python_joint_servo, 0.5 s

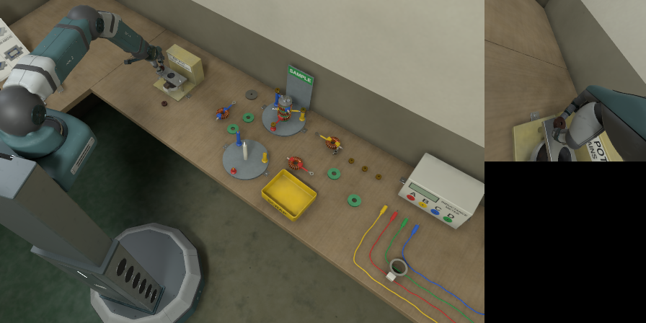R joints -4 87 62 -7 -14, 730 49 89, 4 -14 -99, 97 25 1, 11, tips 16 28 123, 16 62 125, 6 45 63. Torso joints 937. Base. Camera -320 -703 1279, 49 19 -85, 29 -95 -5
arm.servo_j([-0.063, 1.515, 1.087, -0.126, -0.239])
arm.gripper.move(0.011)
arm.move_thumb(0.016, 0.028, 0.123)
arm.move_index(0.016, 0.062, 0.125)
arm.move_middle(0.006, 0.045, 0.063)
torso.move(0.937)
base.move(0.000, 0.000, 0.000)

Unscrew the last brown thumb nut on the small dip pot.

arm.servo_j([-0.067, 1.514, 1.088, -0.125, -0.275])
arm.gripper.move(0.015)
arm.move_thumb(0.016, 0.024, 0.123)
arm.move_index(0.016, 0.066, 0.125)
